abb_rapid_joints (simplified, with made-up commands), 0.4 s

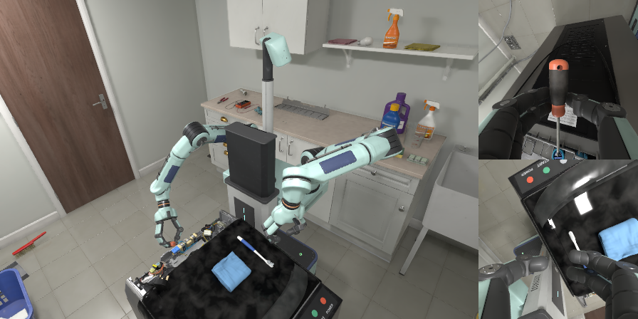R joints -69 -33 98 105 17 93 -23, -388 -348 1091, 0 16 -99, -87 49 8, 31, tips 0 -28 159, 15 26 160, -15 25 160. L joints 15 -66 -133 94 -113 71 57, -584 173 830, -35 -61 -72, 94 -18 -30, 23, tips 0 23 176, 15 -22 177, -15 -22 177. Torso joints 541. Camera -961 -733 1869, 59 60 -54, 69 -73 -6
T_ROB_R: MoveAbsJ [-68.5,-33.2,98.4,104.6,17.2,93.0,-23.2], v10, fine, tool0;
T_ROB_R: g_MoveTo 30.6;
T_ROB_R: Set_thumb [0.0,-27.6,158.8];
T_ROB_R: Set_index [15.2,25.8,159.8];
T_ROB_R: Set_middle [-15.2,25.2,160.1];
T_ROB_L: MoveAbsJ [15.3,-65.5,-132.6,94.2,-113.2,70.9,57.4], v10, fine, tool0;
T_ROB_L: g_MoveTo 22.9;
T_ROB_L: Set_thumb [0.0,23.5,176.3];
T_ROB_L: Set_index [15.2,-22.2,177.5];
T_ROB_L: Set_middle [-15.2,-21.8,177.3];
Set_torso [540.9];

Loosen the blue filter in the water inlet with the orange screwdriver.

T_ROB_R: g_MoveTo 30.1;
T_ROB_R: Set_thumb [0.0,-27.3,158.6];
T_ROB_R: Set_index [15.2,25.9,159.7];
T_ROB_R: Set_middle [-15.2,25.1,160.2];
T_ROB_L: MoveAbsJ [15.1,-65.7,-132.7,94.1,-113.3,71.0,57.7], v10, fine, tool0;
T_ROB_L: g_MoveTo 7.8;
T_ROB_L: Set_thumb [0.0,8.6,171.3];
T_ROB_L: Set_index [15.2,-8.0,171.9];
T_ROB_L: Set_middle [-15.2,-10.9,173.6];
